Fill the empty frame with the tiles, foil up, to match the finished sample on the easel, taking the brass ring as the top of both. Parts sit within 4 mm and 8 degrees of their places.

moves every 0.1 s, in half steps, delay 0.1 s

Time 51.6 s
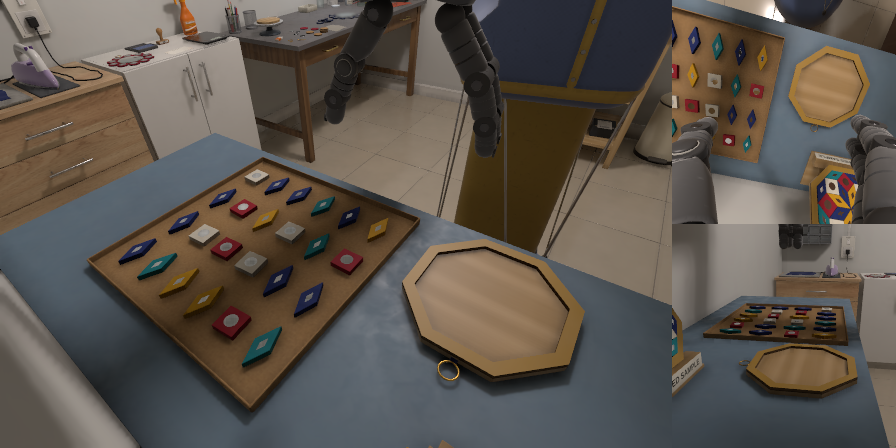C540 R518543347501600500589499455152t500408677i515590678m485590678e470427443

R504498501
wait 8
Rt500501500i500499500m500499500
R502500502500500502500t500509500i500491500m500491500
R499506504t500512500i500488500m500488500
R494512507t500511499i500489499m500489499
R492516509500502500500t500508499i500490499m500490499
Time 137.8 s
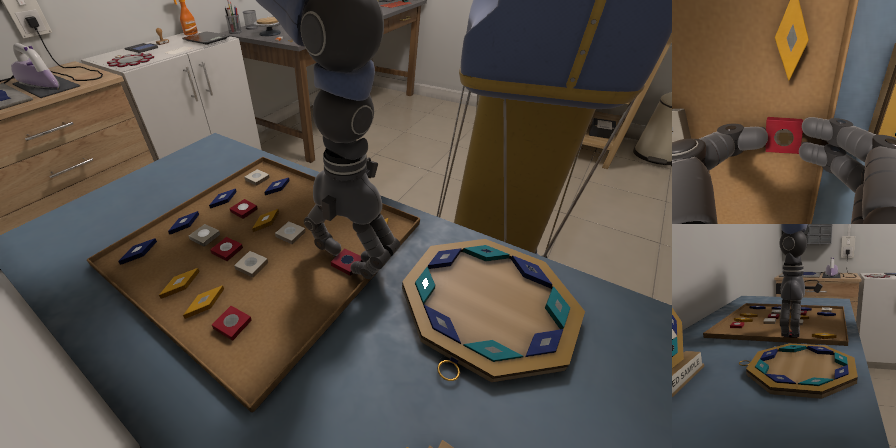C540 R499611360500600500581500441035t500471658i515528660m485528660e445486444

R502490500
R507482497500498500500
R514474491500494500500t500503499i500497499m500497499
R525468481500488502500t500504499
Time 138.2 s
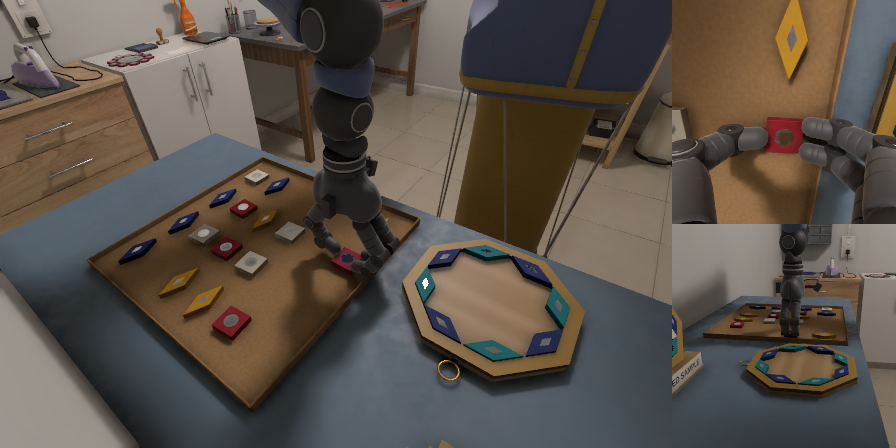C540 R499610360500600500581500442034t500472658i515528659m485528660e445485444

R537468469500482502500m500496499e522480462
R552470458500476500500t500505498i500496499e532480447
R564476450502468500500m500495499e538482436
R567482445500464500500t500506498i500495499e543486433
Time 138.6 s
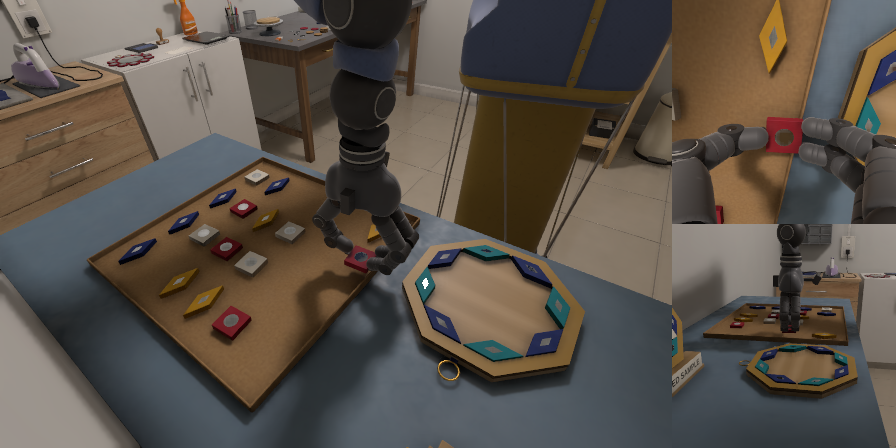C540 R505604355500600500586500450034t500472659i515528659m485528660e450480437

R569484443500464500500t500507497m500494498
R569488445500466500500i500494498
R569492445500466500500
R569496443498464500500e553496435
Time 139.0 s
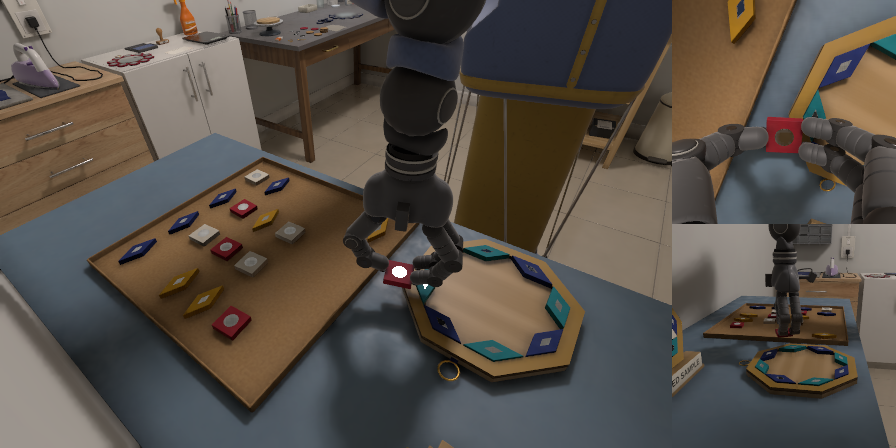C540 R520601342500600500597500476033t500472659i515528660m485527660e460477423

R569498445498464500500i500495498
R564500448500468500500t500506497m500495498
R557506455500472500500
R544512464498478500500t500506498
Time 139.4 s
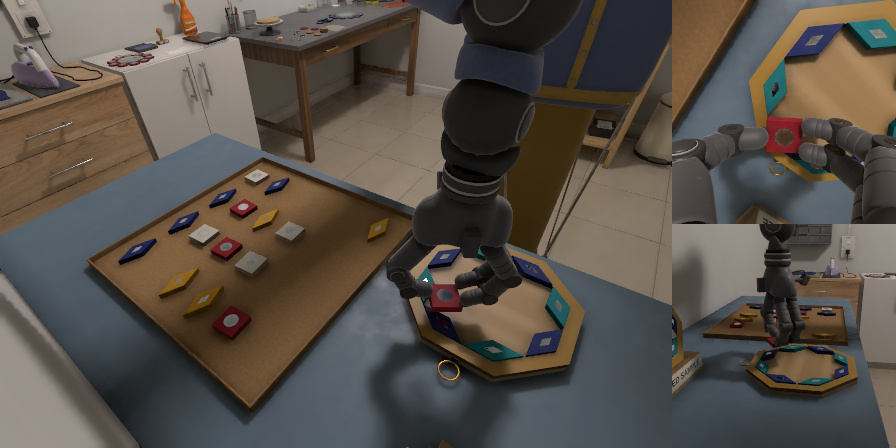C540 R534601330500600501600500501033t500472659i515528660m485527660e471476409

R532516476498484500500
R519514486498490500500
R511512494
R504506499
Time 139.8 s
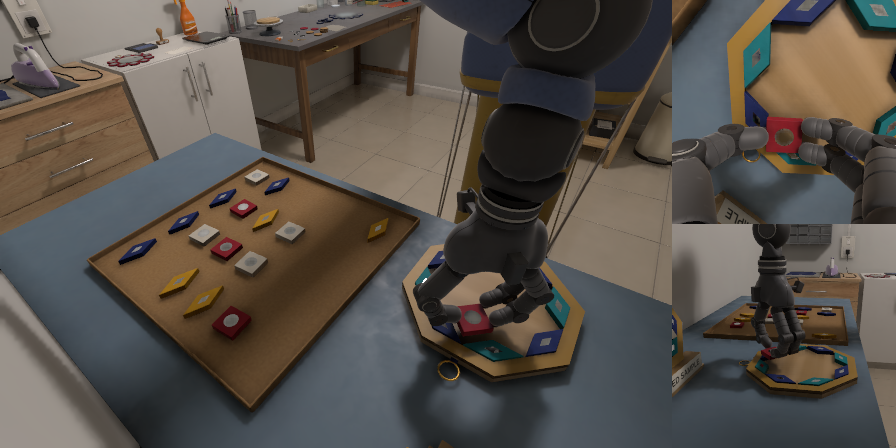C540 R541604324500600500599500514033t500472659i515528660m485527660e478478402

R502502502
Re503498497
hold
hold
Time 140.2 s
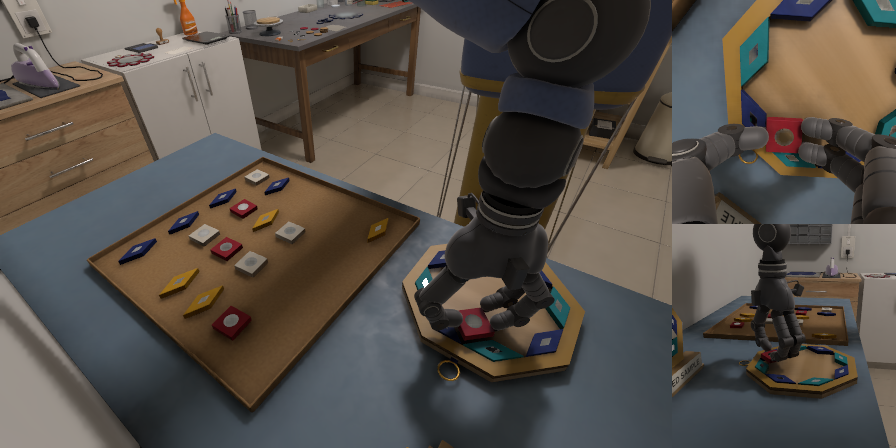C540 R541606324500600500599500514033t500472659i515528660m485527660e478479402

hold
R502498500
R502500500
R502502500
R504502501
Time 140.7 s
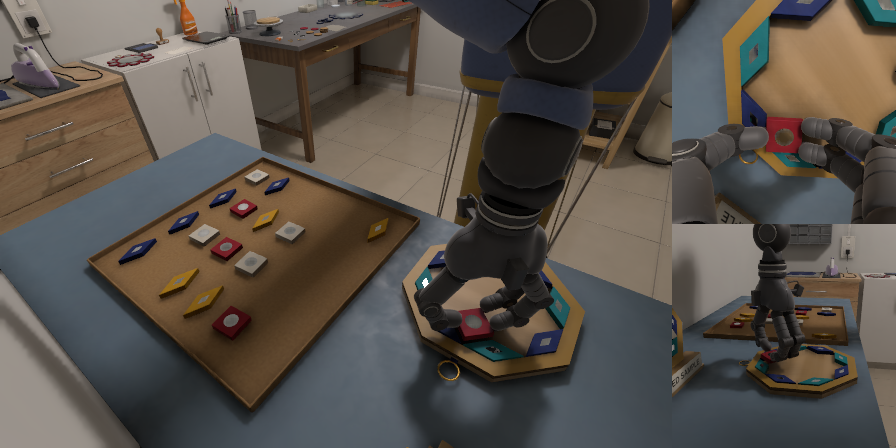C540 R541606324500600500599500514033t500472659i515528660m485527660e478479402

R504504501t500505497
R502504500
R502504500t500505498i500496499
R502502500
